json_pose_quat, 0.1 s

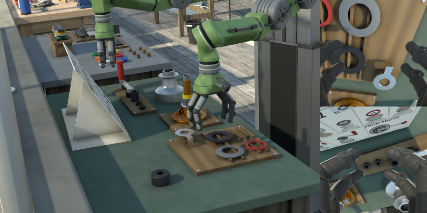R 573 -281 194, -1 0 -100, -60 -80 0, 32, tips 19 -24 147, 18 24 146, -18 24 147, -18 -24 147. L 575 271 110, 0 0 -100, 98 -18 0, 87, tips 19 52 146, 18 -52 147, -18 -52 147, -18 51 147. Base. Camera 1532 1339 686, -55 -76 -34, -79 61 -7
{"right": {"position": [0.573, -0.281, 0.194], "rotation": [0.001, 0.949, -0.315, -0.003], "gripper": 0.032, "thumb": [0.019, -0.024, 0.147], "index": [0.018, 0.024, 0.146], "middle": [-0.018, 0.024, 0.147], "ring": [-0.018, -0.024, 0.147]}, "left": {"position": [0.575, 0.271, 0.110], "rotation": [0.000, -0.769, -0.640, -0.001], "gripper": 0.087, "thumb": [0.019, 0.052, 0.146], "index": [0.018, -0.052, 0.147], "middle": [-0.018, -0.052, 0.147], "ring": [-0.018, 0.051, 0.147]}, "base": [0.000, 0.000, 0.000]}

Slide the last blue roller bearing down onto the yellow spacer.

{"right": {"position": [0.572, -0.340, 0.194], "rotation": [0.000, 0.954, -0.299, 0.003], "index": [0.018, 0.024, 0.147], "middle": [-0.018, 0.023, 0.147]}, "left": {"index": [0.018, -0.052, 0.146], "middle": [-0.018, -0.052, 0.146], "ring": [-0.018, 0.052, 0.147]}}
